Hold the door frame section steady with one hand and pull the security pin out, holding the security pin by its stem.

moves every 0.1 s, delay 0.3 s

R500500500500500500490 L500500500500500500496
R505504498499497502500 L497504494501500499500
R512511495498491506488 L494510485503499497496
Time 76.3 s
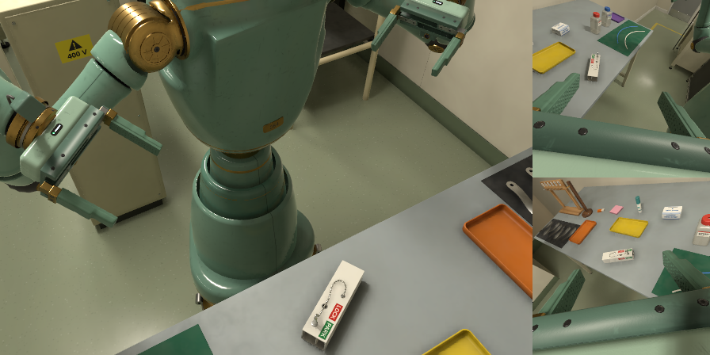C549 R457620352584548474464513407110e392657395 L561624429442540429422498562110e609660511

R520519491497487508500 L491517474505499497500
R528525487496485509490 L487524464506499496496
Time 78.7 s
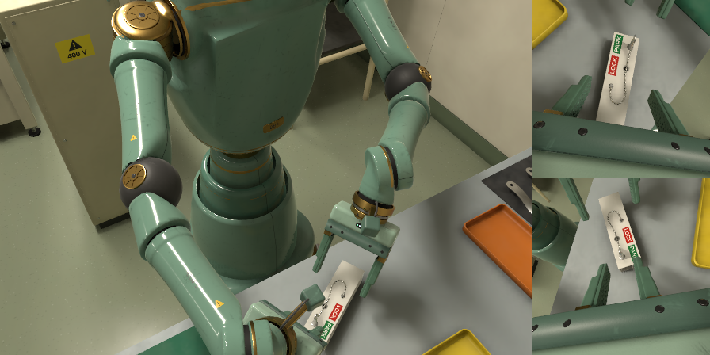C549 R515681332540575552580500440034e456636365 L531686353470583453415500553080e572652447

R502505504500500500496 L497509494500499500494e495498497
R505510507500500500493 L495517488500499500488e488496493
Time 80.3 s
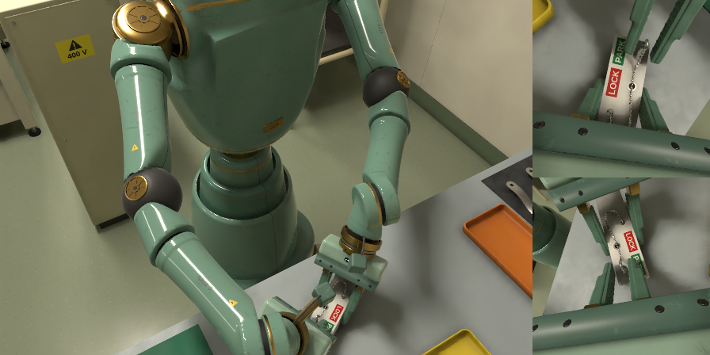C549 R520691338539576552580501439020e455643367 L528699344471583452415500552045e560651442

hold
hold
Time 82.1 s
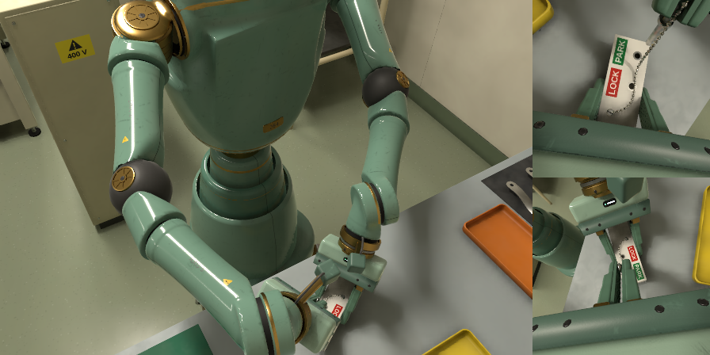C549 R520676339539576552580501439005e452637365 L528699344471583452415501552045e560651442

R500500500509517511500 L501501501
R500500500518533522500e502506502 L501500501500500500525
R500499501520538526500 L501499501
R500499501520539527500
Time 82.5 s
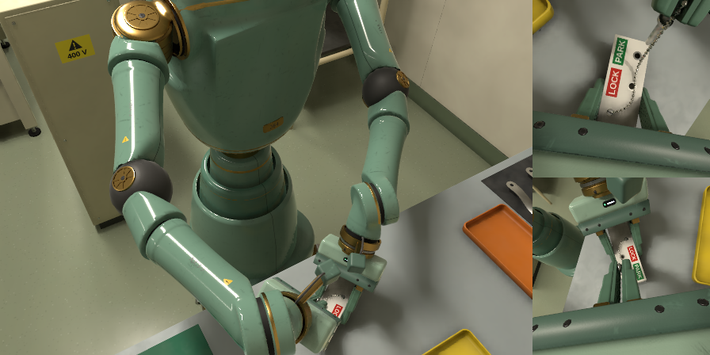C549 R520676338539576552580501439005e452637365 L528699344471583452415501552045e560651442

R500499501521539527500
R500500501521538526500
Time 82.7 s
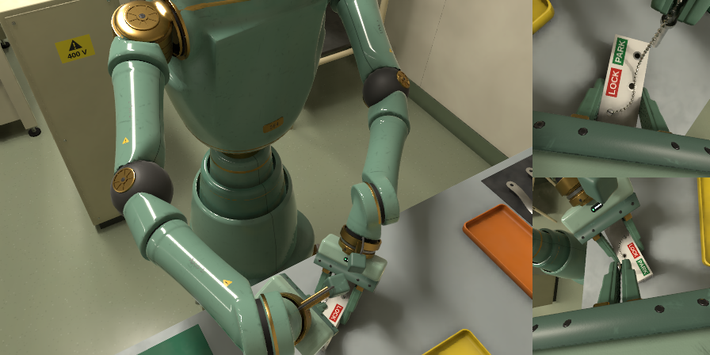C549 R520676338540575552560522423005e452638365 L528699344472583452415501552045e560651442

R500500501520539527500 L499499500
R500499501520539527500 L500498501
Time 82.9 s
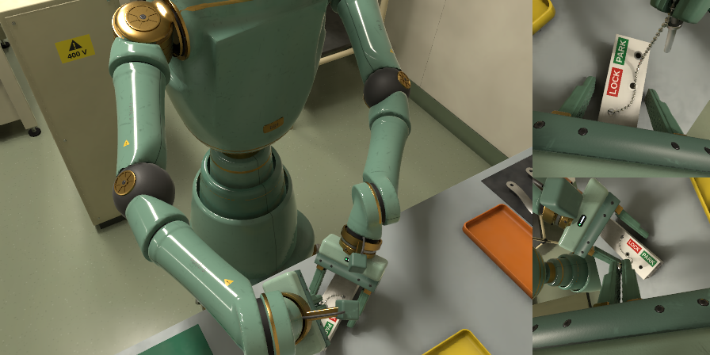C549 R520676338539576552528544415005e453639366 L528699344472583452415501552070e560651442

R499499500520538526500e504506502 L502492504
R500500501521539527500 L504485507
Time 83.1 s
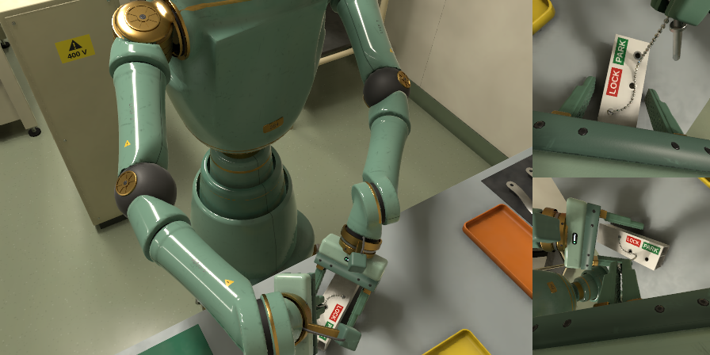C549 R520676338539575553493560420005e453640366 L528699345471583452415501552070e560651442

R501500501520538527500 L507476512
R500499501520539527500 L510467517
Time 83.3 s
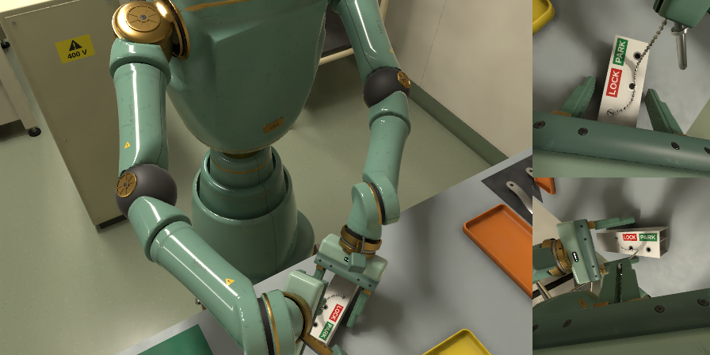C549 R520676338539576552466565432005e453640366 L528699344471583452415501552070e560651442

R499499501520539526500 L512464520
R501500501519537525500e501499500 L511463520
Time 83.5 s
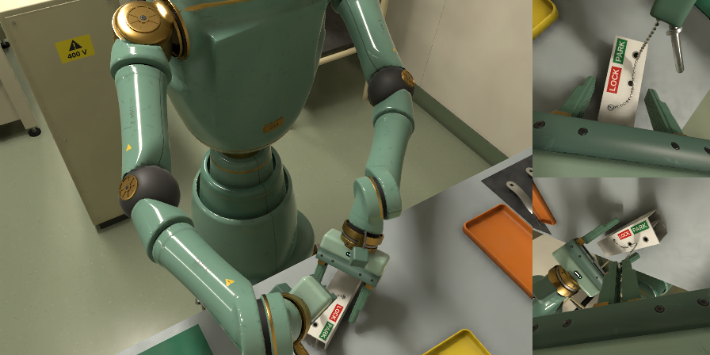C549 R520676338539575553430562465005e454642367 L529695346472583452414501552070e564651443

R509500498513529518500 L511464520
R518500496505520509500 L511466520
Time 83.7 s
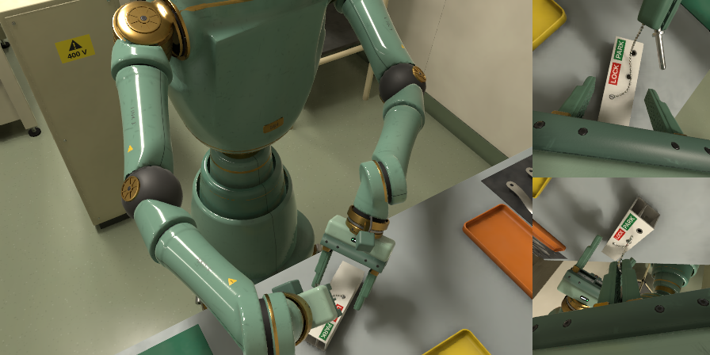C549 R520676338539576552412548497005e455643367 L531688349472583451414501552070e570650445

R525504495501517506500 L510471518501501500500
R528507494501517506500 L508477514
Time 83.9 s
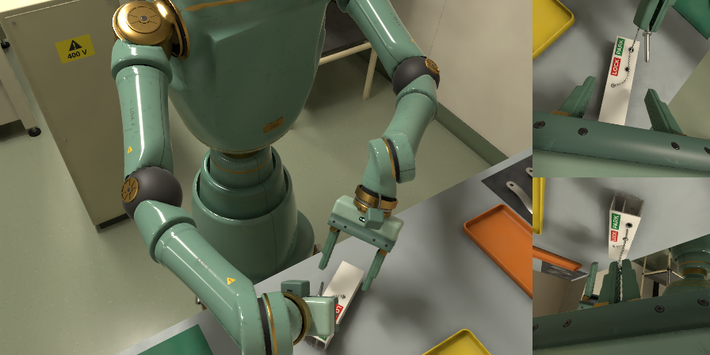C549 R520676338540576552408528529005e455643367 L533680354472583451414501551070e577647447

R527511494501518505500 L504487507
R525515494501518504500
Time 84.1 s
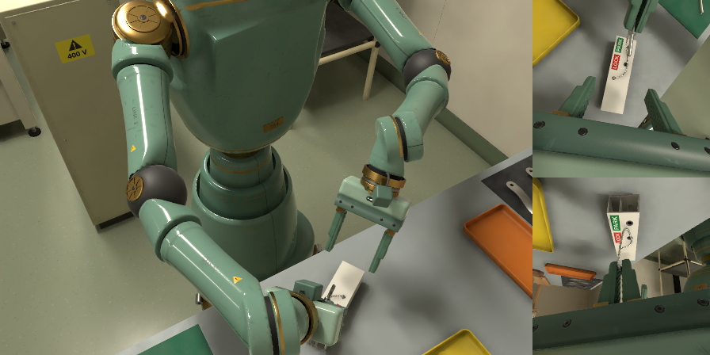C549 R524676337542577549413519545005e457643368 L536673358472583451414501551070e582644450

R521520494501518504500e508508505
R518523495501519504500
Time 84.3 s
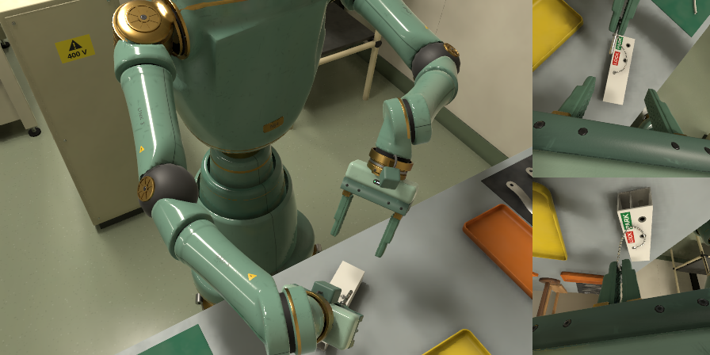C549 R530678336544578544418514556005e462643369 L538668361472583452414501552070e586642451

R513526497502519503500
R509528498502518502500
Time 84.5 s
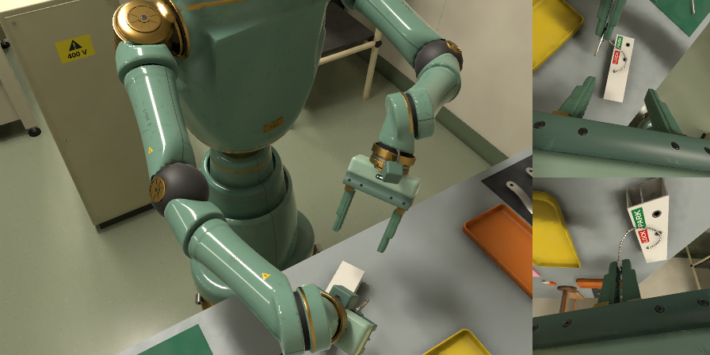C549 R536681335547579539427511567005e466644370 L538666362472583452414501552070e586641451

R505525499502518502500
R502519500502518502500e489519507
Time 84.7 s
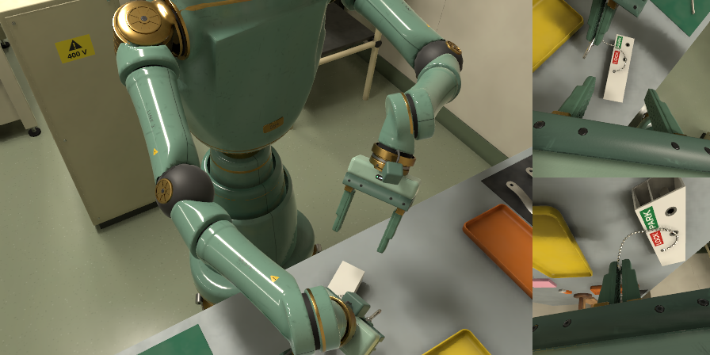C549 R540687334549580533437507577005e467647371 L538667361471583452414501552070e586641451

R500513500502516501500e489516504
R500508500502512501500
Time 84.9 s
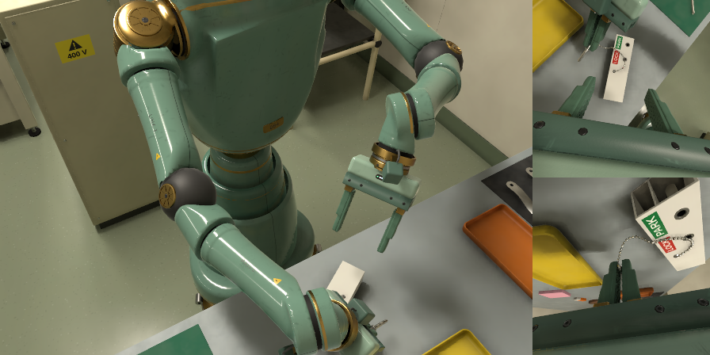C549 R542691333551581529445505584005e467651373 L538666361471583452414501552070e586641451

hold
R500500501500502500500
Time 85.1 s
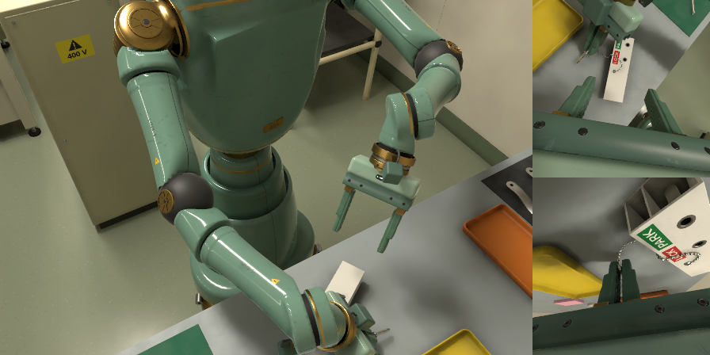C549 R543697333554581521461502592005e465656375 L538666361471583452414500552070e586641451

L500499501
hold
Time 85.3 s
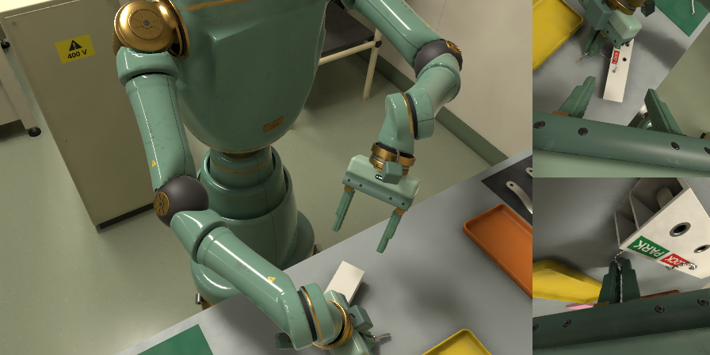C549 R543699333555581517470500595005e463658376 L538667362471583452415500552070e586641451

hold
hold
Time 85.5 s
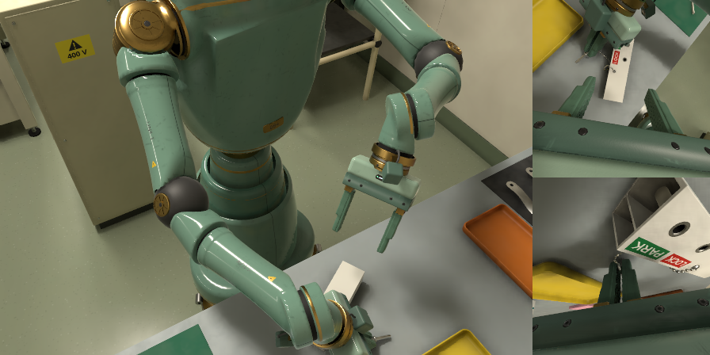C549 R543700333555581517471500596005e463659376 L538667361471583452414500552070e586641451

hold
hold
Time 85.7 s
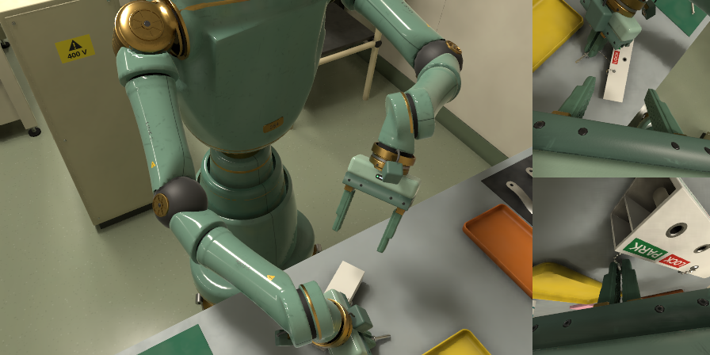C549 R543700333556581516472500596005e463659376 L538666362471583452414501552070e586641451

hold
hold
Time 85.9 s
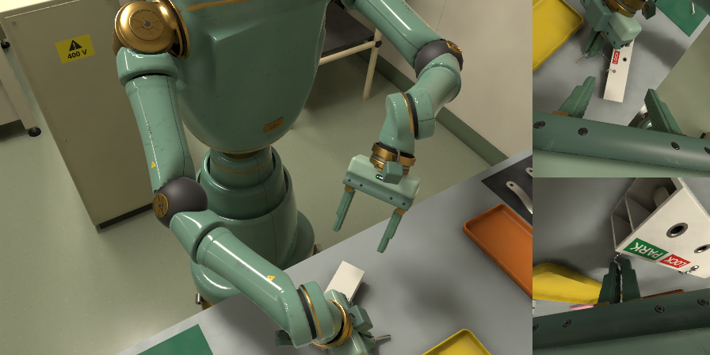C549 R543700333556581516472500596005e463659376 L538666361471583452414500552070e586641451

R500501501
R500502501501500500519
R500502500
R500501500500500500500
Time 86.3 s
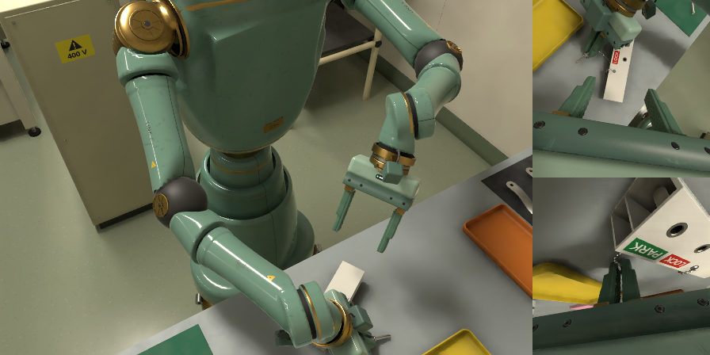C549 R543700333556581516472500596005e463659376 L538666361471583452414501552070e586641451

hold
R499499500
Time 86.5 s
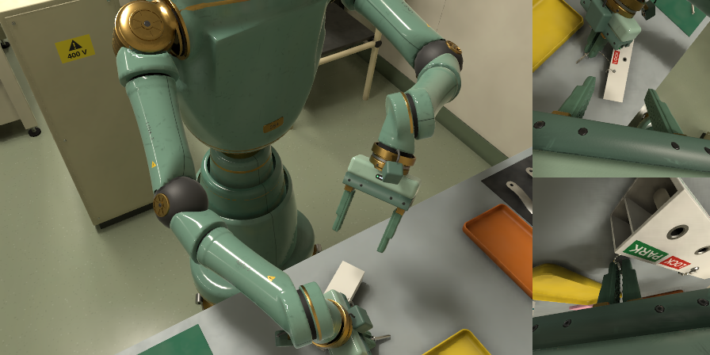C549 R543700333556581517472500596019e463659376 L538666362471583452414501552070e586641451

R496492499
R492482498
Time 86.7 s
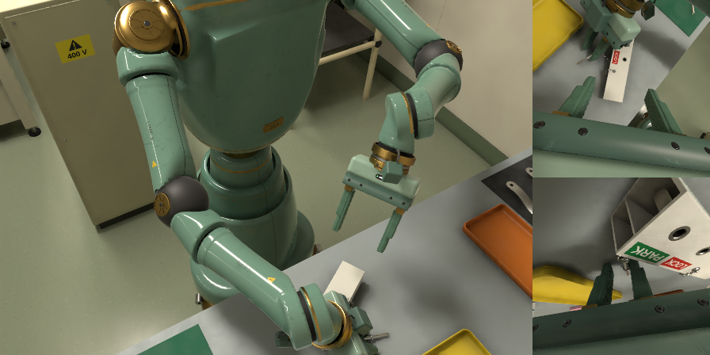C549 R543700333556581517472499596024e463659376 L538666362471583452414501552070e586641451

R486469497
R482459495
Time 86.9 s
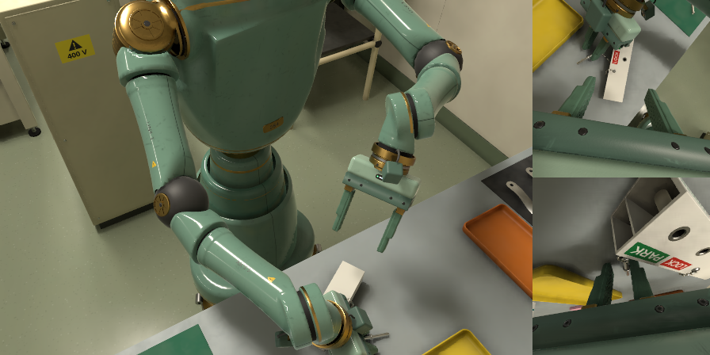C549 R543700333556581517472499596024e463659376 L538666362471583452414501552070e586641451

R481455495
R482453495
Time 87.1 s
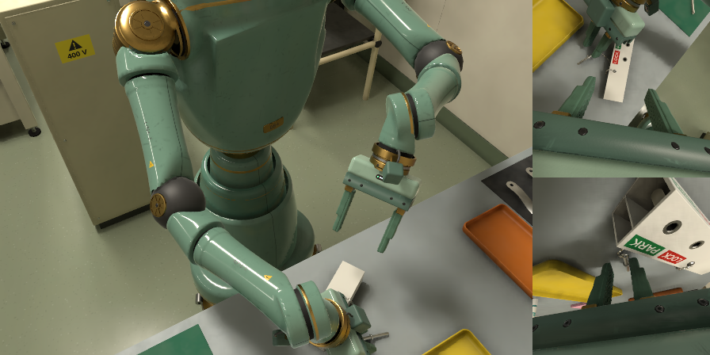C549 R542697332556581517472500596024e461658375 L538666361471583452414500552070e586641451

R485460496
R489470497
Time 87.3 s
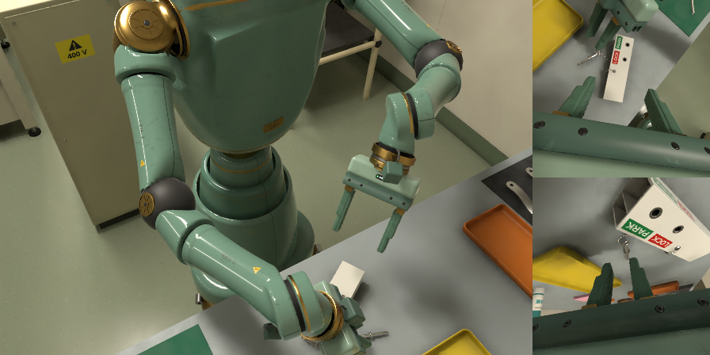C549 R538688331556581517472500596024e457656373 L538666362471583452415500552070e586641451

R495483499
R499494500
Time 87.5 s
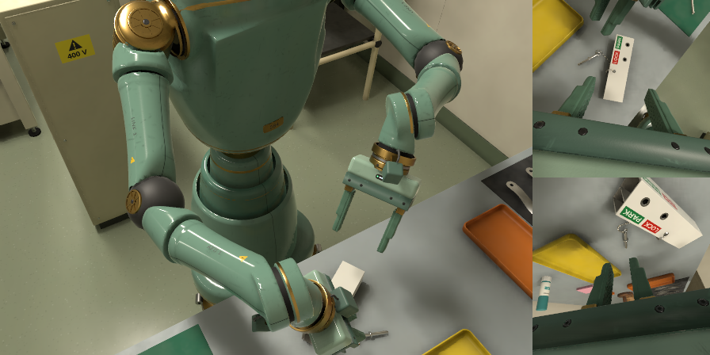C549 R534678330556582516472500596024e453651370 L538666361471583452415500552070e586641451

hold
hold
